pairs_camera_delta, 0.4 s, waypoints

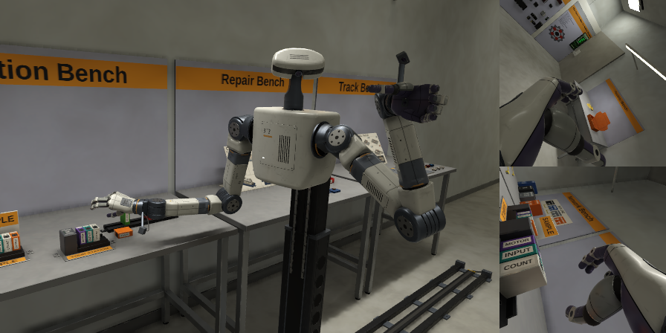R -590 176 1464, -85 28 44, -52 -55 -65, 63, tips 14 8 124, 24 86 125, 7 86 125, -10 40 66, -22 39 60. L 288 -143 691, -71 5 -70, -70 -20 69, 96, tips 15 12 123, 21 -106 124, 4 -106 125, -13 -107 122, -28 -104 102. Camera 654, 4 -97 -22

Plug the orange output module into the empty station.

R: position x=+10 y=+5 z=+20 rotation rx=-13.9 ry=+23.5 rz=-1.8 grip=-1 thumb thumb_x=+0 thumb_y=-1 thumb_z=+0 index index_x=+0 index_y=+0 index_z=+0 middle middle_x=+0 middle_y=+0 middle_z=+0 ring ring_x=+0 ring_y=+0 ring_z=+0 little little_x=+1 little_y=+0 little_z=-1 | L: position x=+0 y=+0 z=+0
